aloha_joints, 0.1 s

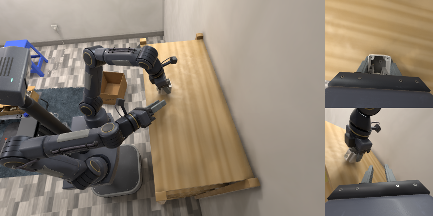R joints 56 -31 61 102 74 36 65, 457 -32 1446, 81 57 -16, 49 -50 71, 33. L joints -18 23 23 59 -38 95 36, 507 118 1347, 35 3 -94, 9 -100 0, 51. Torso joints 585. Camera 421 -388 2034, 6 49 -87, 99 -13 0
[-0.315, 0.395, 0.399, 1.033, -0.670, 1.653, 0.622, 0.47, 0.981, -0.535, 1.066, 1.777, 1.294, 0.629, 1.129, 0.30, 0.585]

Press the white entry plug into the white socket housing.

[-0.293, 0.399, 0.392, 1.082, -0.663, 1.595, 0.633, 0.38, 0.979, -0.536, 1.064, 1.778, 1.295, 0.629, 1.129, 0.30, 0.585]
